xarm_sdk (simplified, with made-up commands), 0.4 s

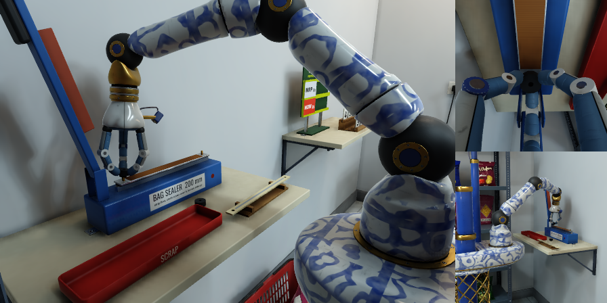R 582 221 969, -1 15 -99, -86 51 9, 20, tips 0 -19 146, 16 9 146, -14 10 146. Base. Camera -2 558 1194, 61 -74 -29, -77 -64 -1
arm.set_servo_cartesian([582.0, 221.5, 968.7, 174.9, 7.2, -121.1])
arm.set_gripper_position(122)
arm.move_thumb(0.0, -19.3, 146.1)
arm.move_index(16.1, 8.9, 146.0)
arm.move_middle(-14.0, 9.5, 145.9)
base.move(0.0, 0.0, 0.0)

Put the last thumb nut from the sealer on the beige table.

arm.set_servo_cartesian([582.9, 221.5, 970.2, 174.9, 7.2, -121.1])
arm.set_gripper_position(33)
arm.move_thumb(0.0, -4.3, 139.1)
arm.move_index(-2.7, -3.9, 134.4)
arm.move_middle(4.8, -1.6, 134.0)
base.move(0.1, 0.0, 0.0)
